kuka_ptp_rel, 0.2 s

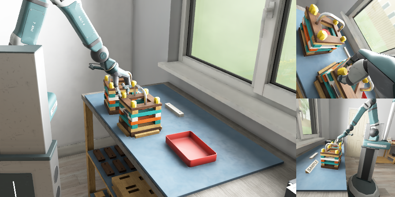R joints 60 12 137 -9 -16, 280 -378 175, -12 -13 -98, 68 -74 1, 16, tips 15 25 125, 15 69 125, 6 44 74. Torso joints 663. Base. Camera -1079 -396 714, 92 -7 -38, -6 -100 3

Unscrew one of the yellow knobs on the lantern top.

PTP_REL {A1 2.01, A2 -0.03, A3 1.00, A4 -0.86, A5 23.12}
GRIP(11.2)
SET_thumb({thumb_x 0.1, thumb_y 9.6, thumb_z -0.1})
SET_index({index_x -0.4, index_y -7.7, index_z -0.1})
SET_middle({middle_x 0.0, middle_y 0.0, middle_z 0.9})
